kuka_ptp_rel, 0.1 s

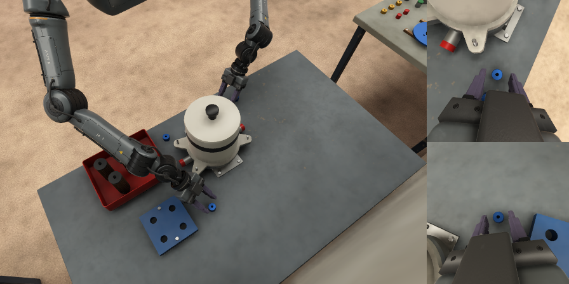R joints 37 30 -49 64 -25 -21 51, 683 -205 43, 65 28 -71, 40 -92 0, 45. L joints 23 49 -52 106 -54 -17 37, 380 135 45, 10 -53 -84, -98 -19 0, 52. Torso joints 483. Base. Camera 913 -360 994, -38 30 -88, 63 78 -1

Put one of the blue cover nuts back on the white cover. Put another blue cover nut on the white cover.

R: PTP_REL {A1 0.29, A2 -1.03, A3 -0.28, A4 -2.01, A5 0.73, A6 0.72, A7 -0.63}
L: PTP_REL {A1 -0.25, A2 -0.64, A3 -0.36, A4 -1.12, A5 0.71, A6 -0.07, A7 -1.00}
